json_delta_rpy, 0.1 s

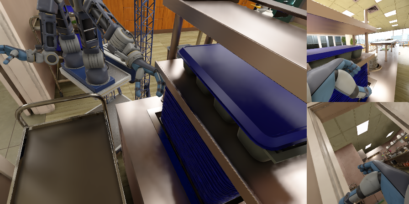R 608 38 1162, 91 39 12, 31 -86 41, 81, tips 13 -10 103, 18 89 104, 3 90 105, -11 90 102. L 378 725 1222, 58 53 -62, 49 -83 -25, 50, tips 13 -8 104, 18 -70 105, 3 -71 105, -10 -71 102. Camera 672 959 1551, -58 -42 -70, -64 77 7

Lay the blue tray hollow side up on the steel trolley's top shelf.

{"left": {"position": {"x": -5.9, "y": 6.4, "z": 5.2}, "rotation": {"roll": 0.3, "pitch": 3.2, "yaw": 2.2}}}
